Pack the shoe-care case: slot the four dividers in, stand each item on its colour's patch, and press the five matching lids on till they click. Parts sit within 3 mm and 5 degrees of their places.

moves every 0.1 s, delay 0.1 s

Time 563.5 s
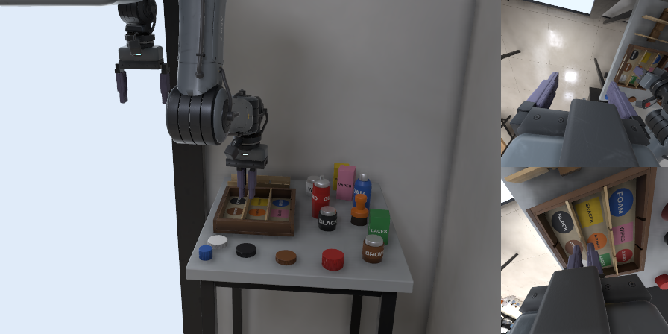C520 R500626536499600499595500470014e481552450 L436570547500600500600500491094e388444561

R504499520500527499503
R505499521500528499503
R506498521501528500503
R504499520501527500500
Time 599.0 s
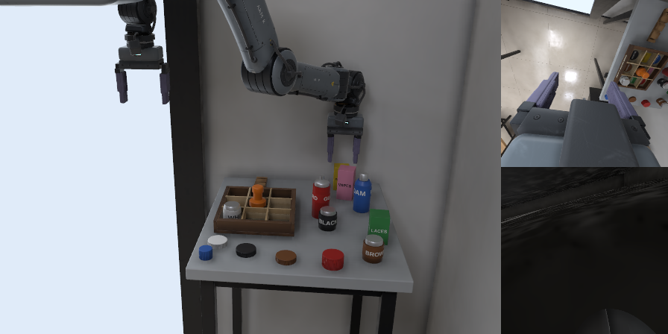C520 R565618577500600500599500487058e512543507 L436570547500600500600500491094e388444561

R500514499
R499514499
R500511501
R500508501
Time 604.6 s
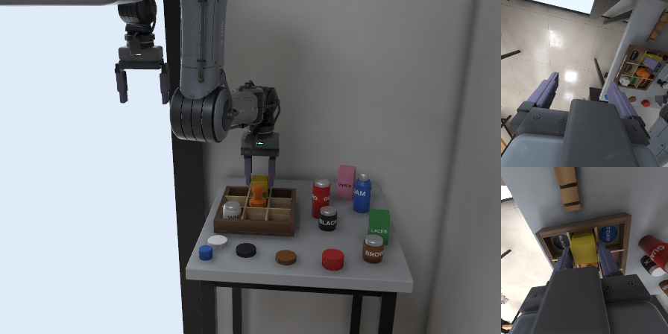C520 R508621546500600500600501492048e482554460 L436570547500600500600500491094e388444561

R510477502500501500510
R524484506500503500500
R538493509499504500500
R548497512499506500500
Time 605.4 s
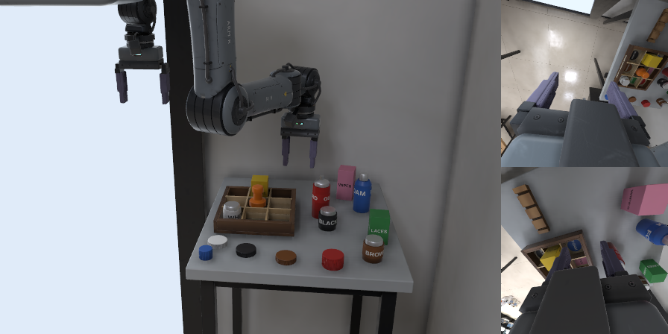C520 R539612554500600500598500479058e492554480 L436570547500600500600500491094e388444561

R553499512500507500500
R546500511500506500500
R537501509500504499500
R524505506500503499500
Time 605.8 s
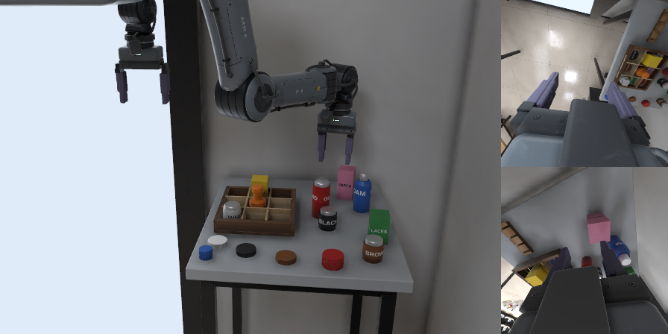C520 R561612560499600500595501470058e503551492 L436570547500600500600500491094e388444561

R513508503
R505506501
R501502500
hold
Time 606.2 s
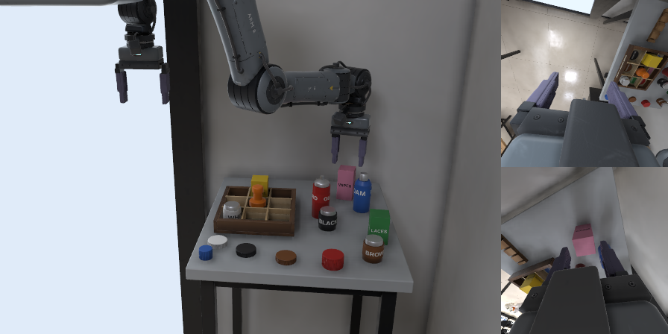C520 R566614561500600500595500468058e506549495 L436570547500600500600500491094e388444561

hold
hold
R499507500
R499513499
R499514499
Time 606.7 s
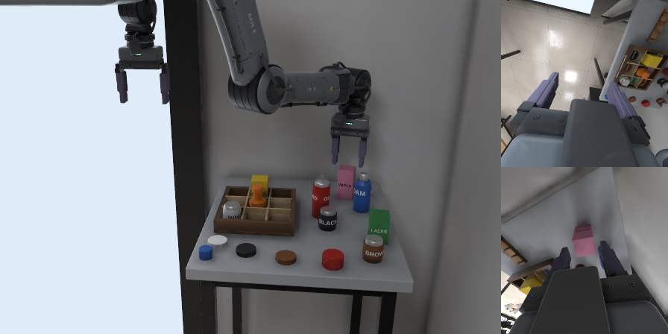C520 R566617561500600500595500468058e506549495 L436570547500600500600500491094e388444561

R500511500
R500507500
R500505500
R500503500
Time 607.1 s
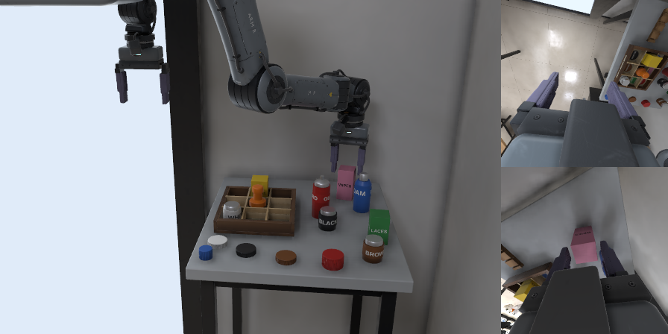C520 R566621561500600500595500468058e506549495 L436570547500600500600500491094e388444561

hold
hold
R500500500501500500481
hold
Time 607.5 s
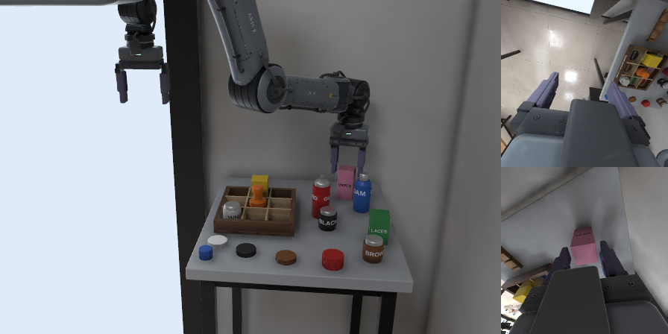C520 R566621561500600501595500468058e506549495 L436570547500600500600500491094e388444561

hold
hold
hold
hold
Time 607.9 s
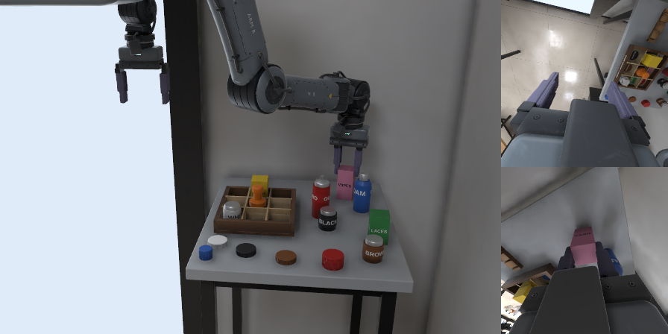C520 R566622561500600501595500468041e505549495 L436570547500600500600500491094e388444561

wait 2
R497493499
R491486498500499500500
R479484494499497500500
R467484489499496500500
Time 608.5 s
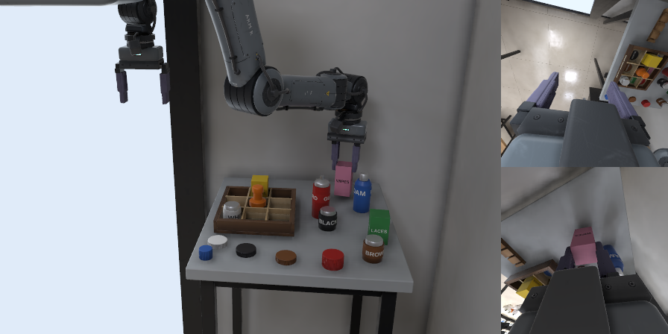C520 R561616560500600500595500470041e502551492 L436570547500600500600500491094e388444561

R457485482500495500500
R453485478500494500500
R452487474500493501500
R454490470500493501500
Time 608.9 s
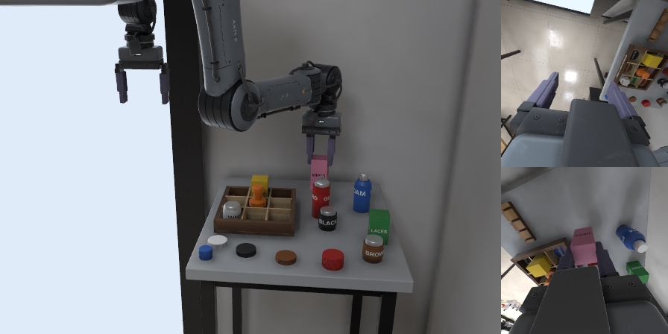C520 R542610550500600501598500479041e489555476 L436570547500600500600500491094e388444561

R457493466499493500500e477499455
R461496465499493500500e480496455
R468498469500495501500e480494462
R475501474500496501500
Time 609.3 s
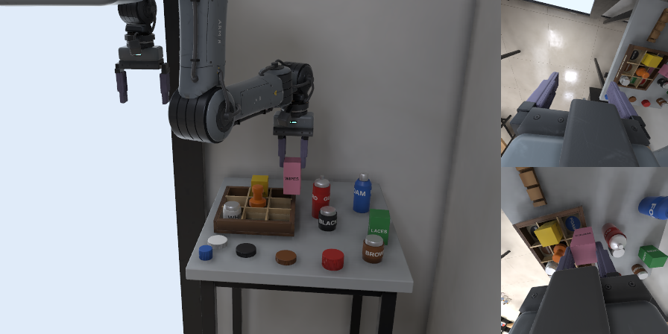C520 R524608535500600500599500488041e480553457 L436570547500600500600500491094e388444561

R485505482500497500500
R492508490
R497505496
hold
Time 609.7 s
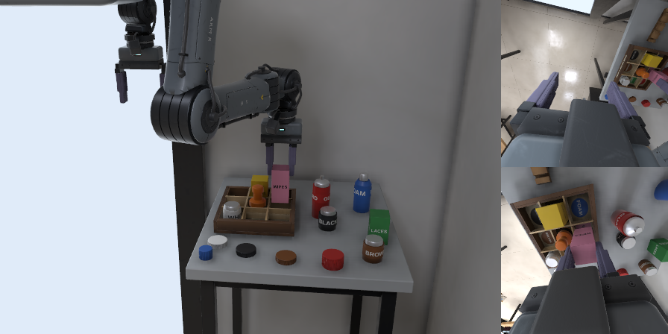C520 R520610530500600500600500491041e476551450 L436570547500600500600500491094e388444561

R501500500
hold
hold
R500510500500499501500
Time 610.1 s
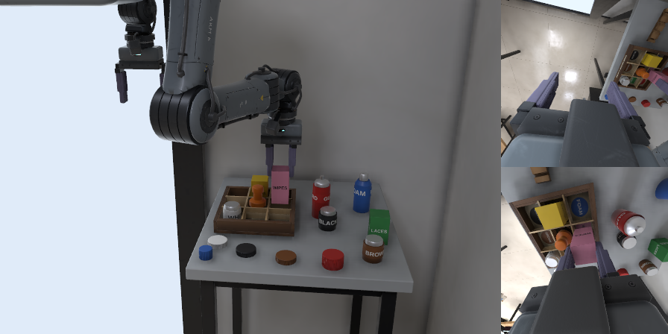C520 R520611530500600500600500491041e476551451 L436570547500600500600500491094e388444561

R500519500
R500518500501499500500
R501513500
R500509500
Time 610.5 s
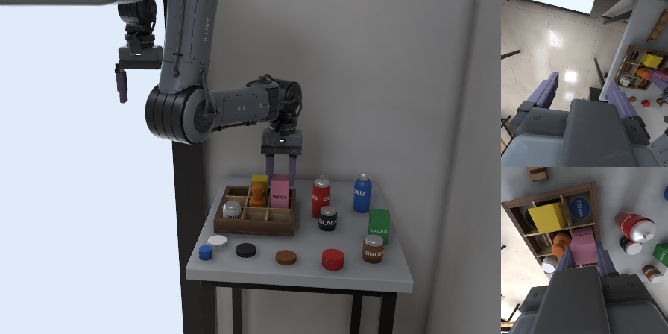C520 R520617530499600501600501492041e473552453 L436570547500600500600500491094e388444561

R500506500
R500503500
hold
hold
R500501500500500500507
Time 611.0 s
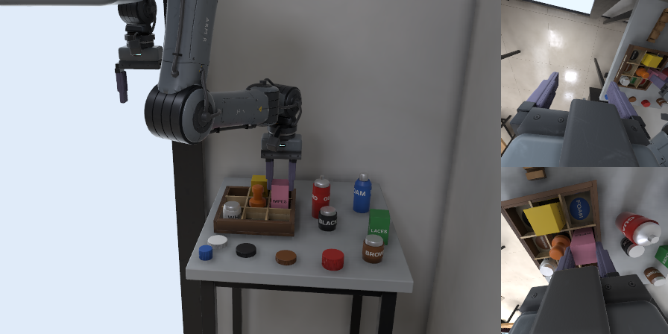C520 R520619530499600501600501492041e473552453 L436570547500600500600500491094e388444561

hold
hold
hold
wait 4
R500490500
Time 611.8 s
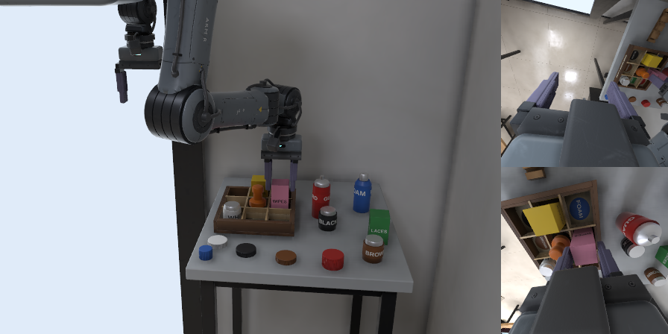C520 R520619530499600501600501492048e473552453 L436570547500600500600500491094e388444561

R501480500500501500510
R506476501500503500500
R513478502500506500500
R529486506499512500500
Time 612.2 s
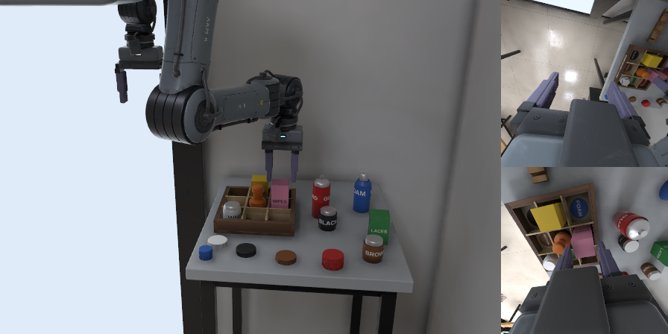C520 R522611530500600501599500489048e475552453 L436570547500600500600500491094e388444561

R544494509499519500500
R555497512499524500500
R560498512499527500500
R562498512500528499500
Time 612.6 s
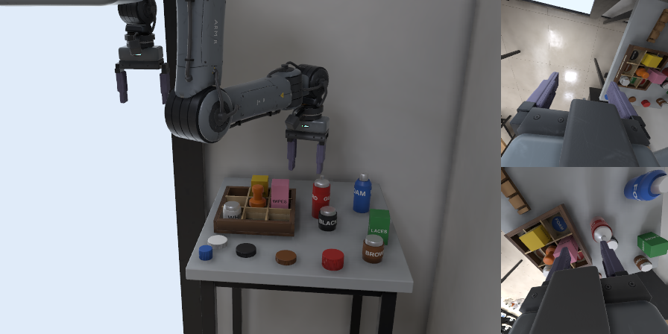C520 R542608534499600500591501459058e486555468 L436570547500600500600500491094e388444561

R560498511500526499500
R552499510500523500500
R544500509500519500500
R529505506500513499500
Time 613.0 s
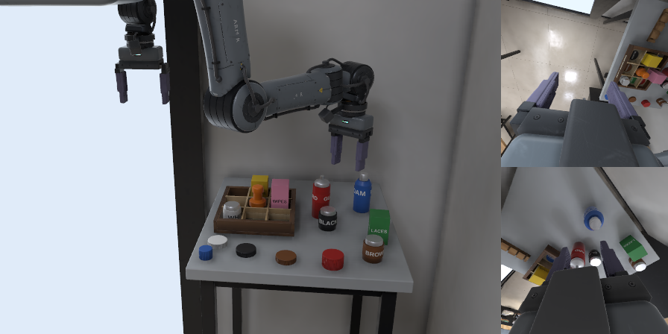C520 R567608539499600500569501428058e500553482 L436570547500600500600500491094e388444561

R516509503500507499500
R505507500500503500500
R501502500
hold
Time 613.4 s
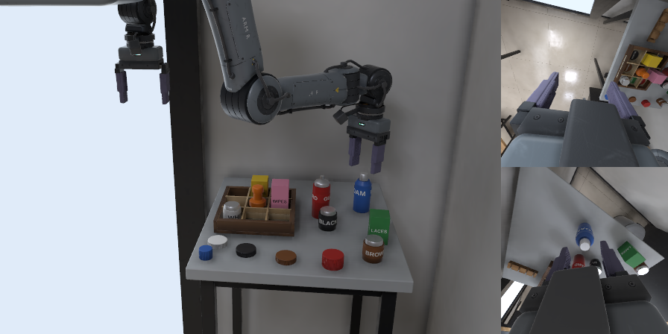C520 R573610540499600500562501421058e503552485 L436570547500600500600500491094e388444561

hold
hold
hold
R500510500500500499500
R500520500
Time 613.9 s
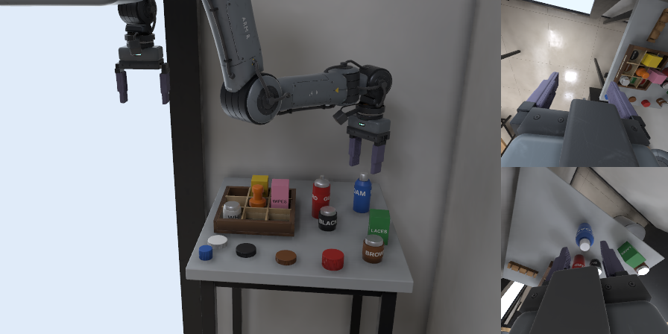C520 R573612541500600500562500421058e502552486 L436570547500600500600500491094e388444561

R499523500
R500520500
R500517500
R500514500
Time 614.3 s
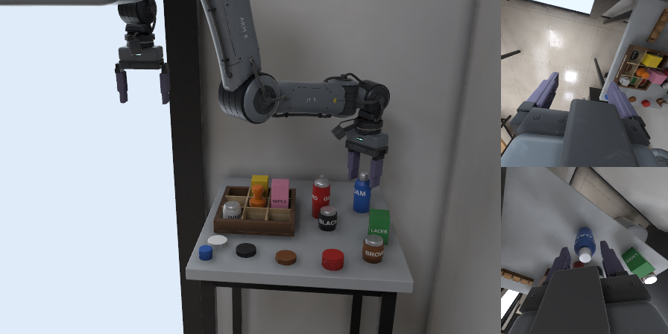C520 R573621541500600500562500421058e501552488 L436570547500600500600500491094e388444561

R500510500
R500506500
R500503500
R500501500
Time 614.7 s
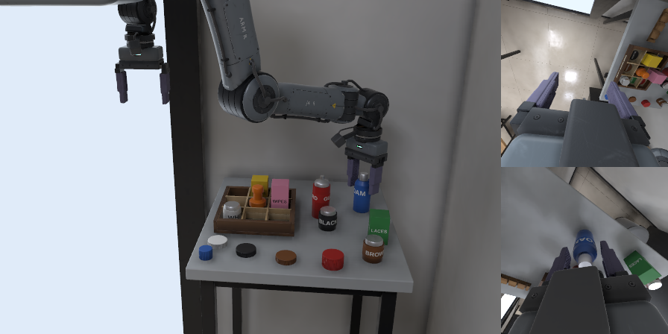C520 R573624541500600500562500422058e501552489 L436570547500600500600500491094e388444561

hold
R500500500499500500480
hold
R500500500500500500500
hold
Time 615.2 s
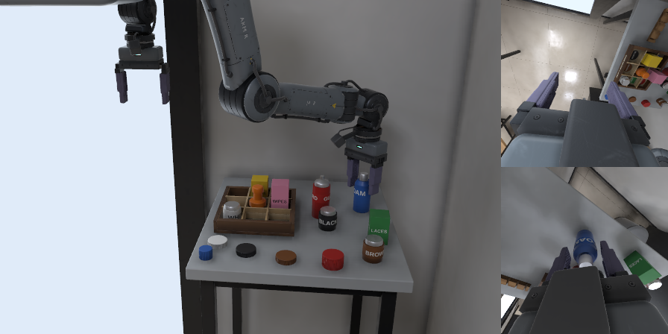C520 R573624541500600500562499421058e502552489 L436570547500600500600500491094e388444561

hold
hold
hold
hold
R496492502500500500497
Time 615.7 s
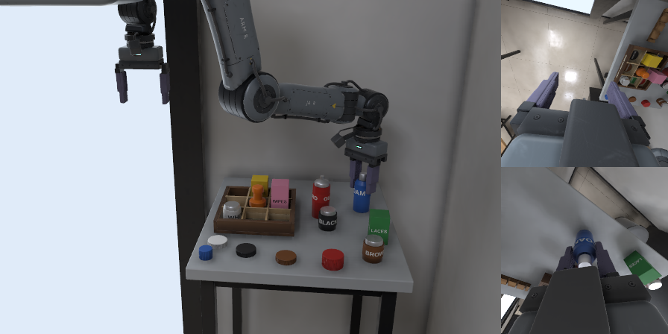C520 R573624541500600500562500421041e502552489 L436570547500600500600500491094e388444561

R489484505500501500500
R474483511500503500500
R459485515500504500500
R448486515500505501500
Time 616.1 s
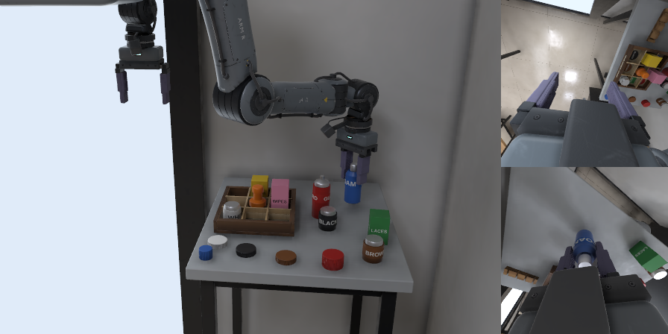C520 R562617545501600500559499419042e497553484 L436570547500600500600500491094e388444561

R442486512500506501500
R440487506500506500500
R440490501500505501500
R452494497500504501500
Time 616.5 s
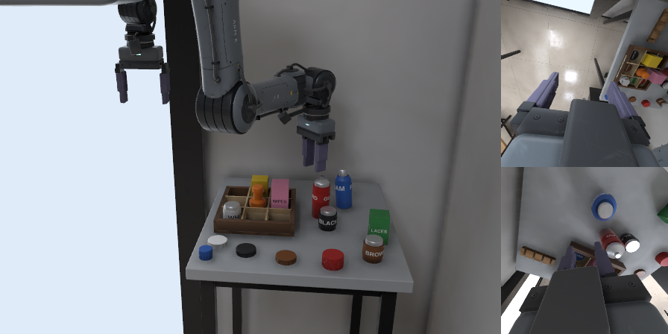C520 R536612548500600500552500414038e491555472 L436570547500600500600500491094e388444561

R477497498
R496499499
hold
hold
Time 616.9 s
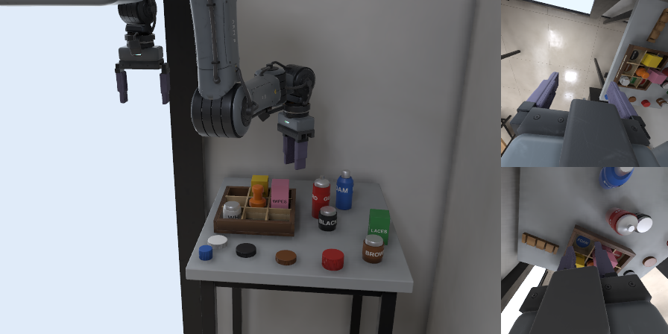C520 R530611547500600500550500414038e490555469 L436570547500600500600500491094e388444561

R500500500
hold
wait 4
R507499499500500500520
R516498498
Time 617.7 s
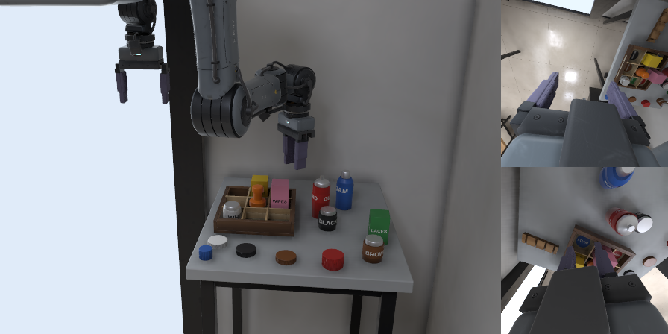C520 R530611547500600500550500414038e490555469 L436570547500600500600500491094e388444561

R528495498500501500500
R538494497
R545494496500501500500
R546496495500501500500
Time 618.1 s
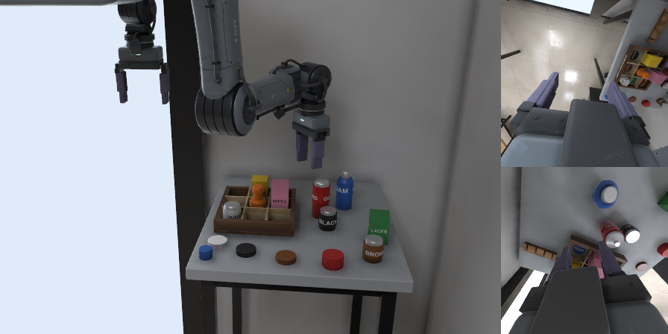C520 R546609546500600500549500413058e494554475 L436570547500600500600500491094e388444561

R541498496500501499500
R533500497500501499500
R521504498
R512507499
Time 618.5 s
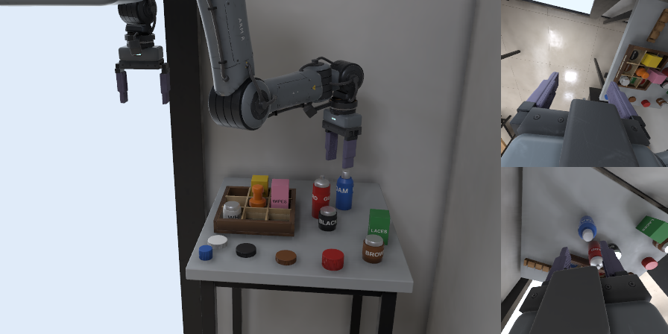C520 R561609544500600500548500412058e499553481 L436570547500600500600500491094e388444561

hold
R501502500
hold
hold
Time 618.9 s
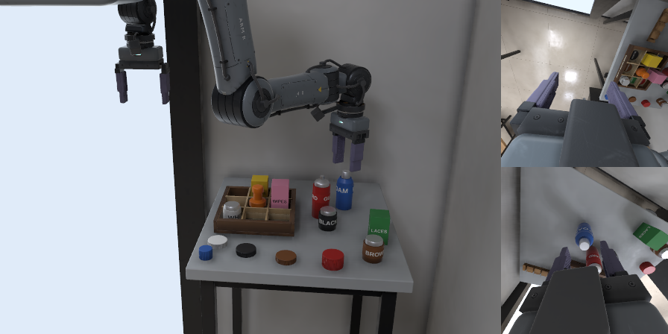C520 R562610544500600500548500412058e499553482 L436570547500600500600500491094e388444561

hold
R500510500
R500520501500501500500
R499522501
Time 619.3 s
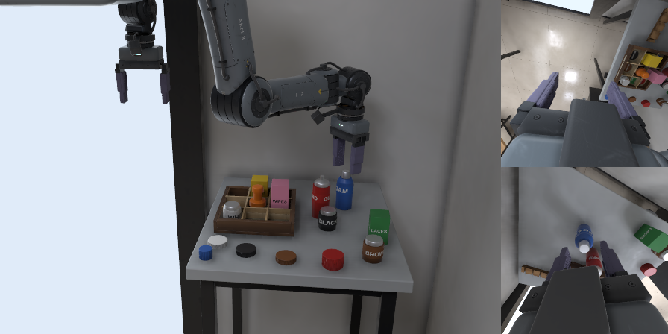C520 R562616544500600500547500412058e498553484 L436570547500600500600500491094e388444561

R500520500
R500517500
R500514500
R500510500
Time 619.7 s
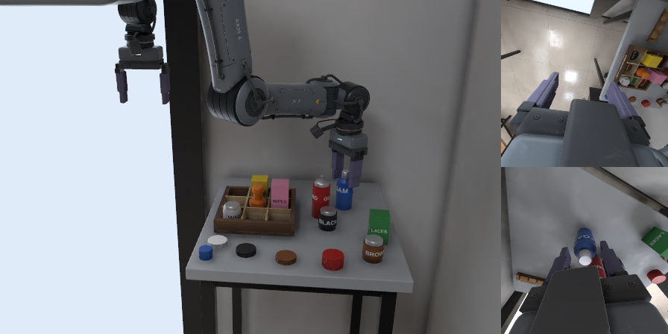C520 R562622544500600500547500412058e496553487 L436570547500600500600500491094e388444561

R500507500
hold
hold
R500500500500500500480
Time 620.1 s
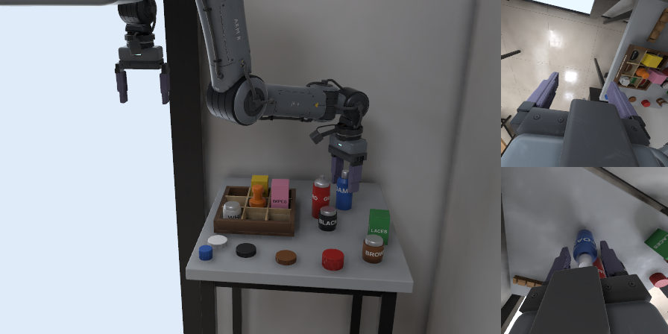C520 R562624544500600500547500412058e496553487 L436570547500600500600500491094e388444561

hold
hold
hold
hold
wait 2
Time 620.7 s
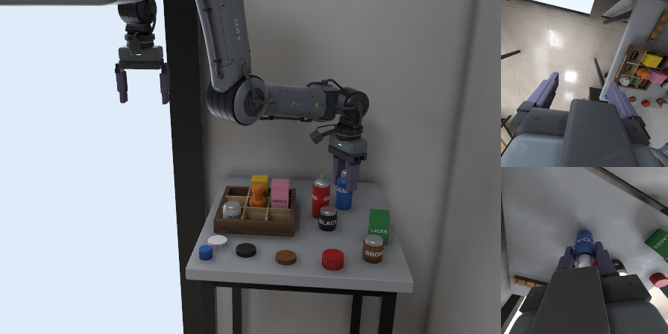C520 R562624544500600500547500412041e496553488 L436570547500600500600500491094e388444561

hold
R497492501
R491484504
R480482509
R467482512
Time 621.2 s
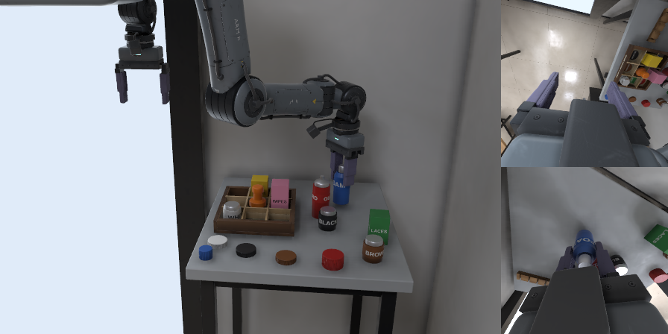C520 R556618547501600500547500412041e495553485 L436570547500600500600500491094e388444561

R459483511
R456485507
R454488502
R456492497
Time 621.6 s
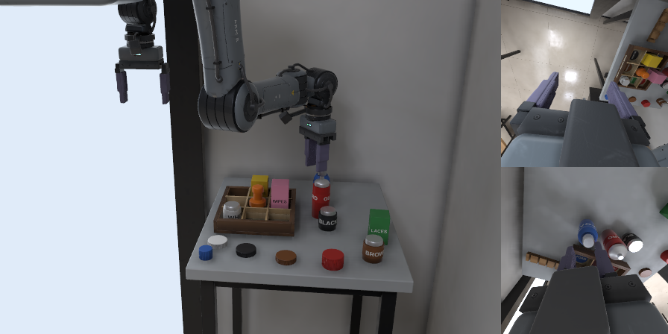C520 R538612550501600500547499412038e492555475 L436570547500600500600500491094e388444561

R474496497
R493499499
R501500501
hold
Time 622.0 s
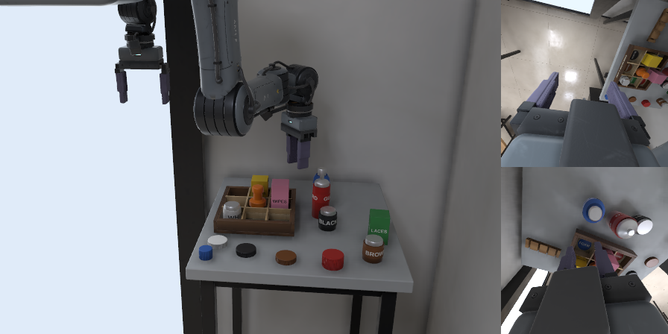C520 R532611549501600500547500412038e491555471 L436570547500600500600500491094e388444561

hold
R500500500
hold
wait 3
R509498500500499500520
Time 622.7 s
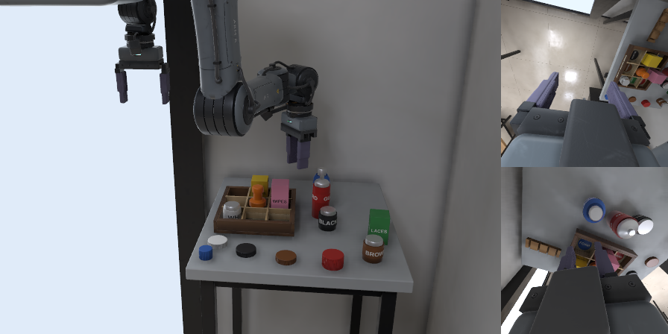C520 R532611549500600500547500412038e491555471 L436570547500600500600500491094e388444561

R520495500500497500500
R530493501500495500500
R534494501500494500500
R527500500500496500500
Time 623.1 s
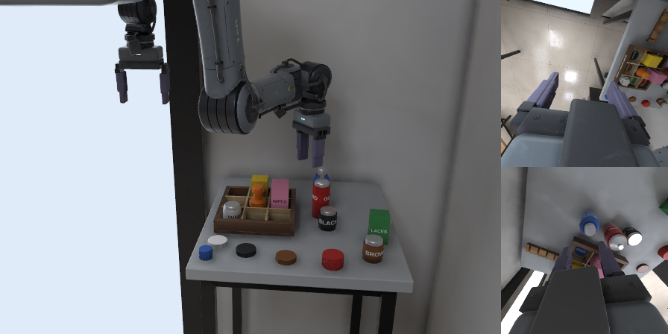C520 R545609549500600500554500416058e494554476 L436570547500600500600500491094e388444561

R516505500500498500500
R506505500
R502502500500499500500
hold
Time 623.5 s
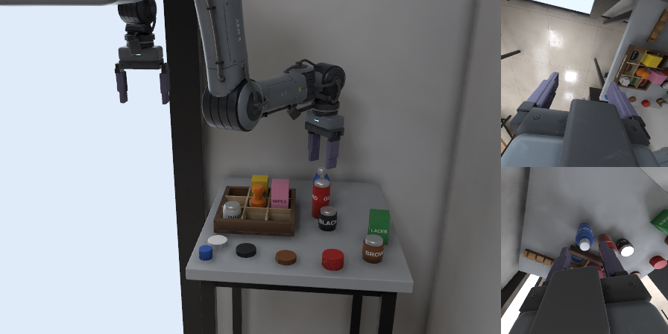C520 R548610549500600500555500417058e494554479 L436570547500600500600500491094e388444561

R500500500
hold
hold
R500512500
R500525500
